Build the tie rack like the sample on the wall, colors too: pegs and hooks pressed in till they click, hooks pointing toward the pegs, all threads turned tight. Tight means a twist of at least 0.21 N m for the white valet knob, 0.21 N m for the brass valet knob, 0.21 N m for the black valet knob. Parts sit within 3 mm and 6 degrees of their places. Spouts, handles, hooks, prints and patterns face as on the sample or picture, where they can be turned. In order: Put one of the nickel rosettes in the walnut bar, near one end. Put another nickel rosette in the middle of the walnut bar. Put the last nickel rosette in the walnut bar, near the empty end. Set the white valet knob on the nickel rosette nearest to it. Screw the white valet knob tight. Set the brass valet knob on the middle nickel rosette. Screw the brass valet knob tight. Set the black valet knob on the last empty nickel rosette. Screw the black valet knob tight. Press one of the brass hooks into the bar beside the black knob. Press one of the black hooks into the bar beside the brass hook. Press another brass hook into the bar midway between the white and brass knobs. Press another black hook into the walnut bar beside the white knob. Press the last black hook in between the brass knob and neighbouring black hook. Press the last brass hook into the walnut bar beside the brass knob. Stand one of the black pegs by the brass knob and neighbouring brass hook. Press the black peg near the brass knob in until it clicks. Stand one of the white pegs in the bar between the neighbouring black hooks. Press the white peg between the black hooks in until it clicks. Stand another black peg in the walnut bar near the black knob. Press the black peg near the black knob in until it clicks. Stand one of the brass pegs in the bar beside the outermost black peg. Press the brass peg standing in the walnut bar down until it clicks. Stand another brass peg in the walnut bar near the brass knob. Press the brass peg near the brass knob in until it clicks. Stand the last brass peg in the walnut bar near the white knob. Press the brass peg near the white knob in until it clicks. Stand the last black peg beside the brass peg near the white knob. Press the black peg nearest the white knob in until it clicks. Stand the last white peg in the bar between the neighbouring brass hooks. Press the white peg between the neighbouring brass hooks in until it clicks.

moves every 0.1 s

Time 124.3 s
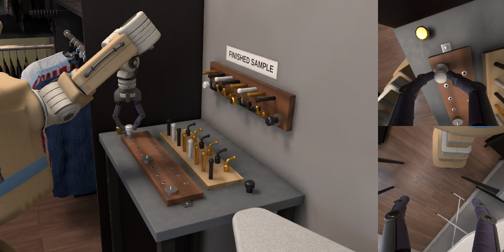C521 R408580382500600500559500581126t500426646i500574647e351516375 L446626573500600501600500507021t500519645i500481646e463538524

L498498499499555500500
L498498499499555500500
L498498499500554500500
L498498499500555499500e500500500
L498498499500555499500
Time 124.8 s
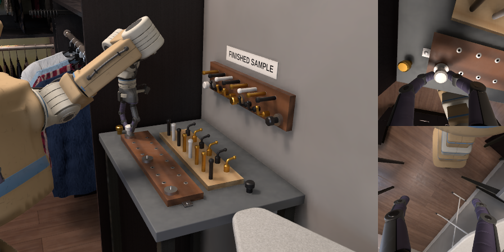C521 R408580382500600500559500581126t500426646i500574647e351516375 L446626573500600500557500418021t500519645i500481646e465540525

L498498500500554500500e499499500
L498498500500555500500e496494498
L498498500500552500500
L498498500500532500500
hold
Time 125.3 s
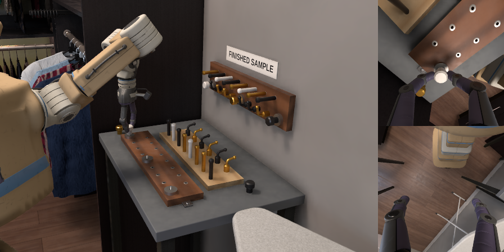C521 R408580382500600500559500581126t500426646i500574647e351517375 L446626573500600500472500404021t500519645i500481646e464540525

hold
hold
L498498500500499500500t500489496i500516494
L498498500500497500500t500499500i500501500
L498498500500494500500t500502500i500498500
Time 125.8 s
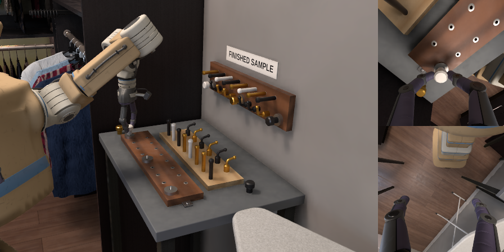C521 R408580382500600500559500581126t500426646i500574647e351517375 L446626573500600500474500404023t500520646i500480647e464540525

L498498500500488500500t500504500i500496500
L499498500500471500500t500506500i500495500
L499499499500455500500t500506500i500495500
L499499499500447500500t500503500e495493498
L499498500500446500500
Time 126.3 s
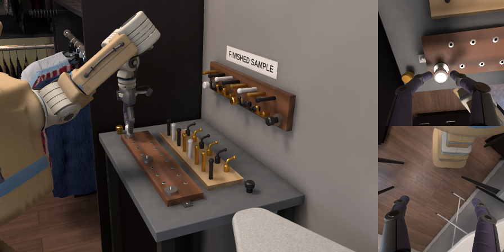C521 R408580382500600500559500581126t500426646i500574647e351517375 L446626573500600500544500410036t500527646i500474647e463538524

L498498500500446500500
L498499500501446500500
L499499499500446500500
L499498499500446500500
L499498500500444500500
